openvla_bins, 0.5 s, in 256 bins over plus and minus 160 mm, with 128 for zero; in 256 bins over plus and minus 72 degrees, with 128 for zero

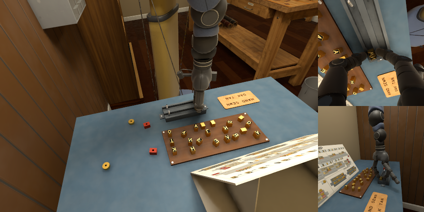R 163 -6 694, 10 73 68, 23 -68 70, 74, tips 0 -23 177, 15 21 178, -15 125 157. Base. Camera 528, -10 -73 -68

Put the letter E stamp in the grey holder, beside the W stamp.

127 117 113 128 127 127 121 128 129 128 128 128 128 128 128 128 128 128 128
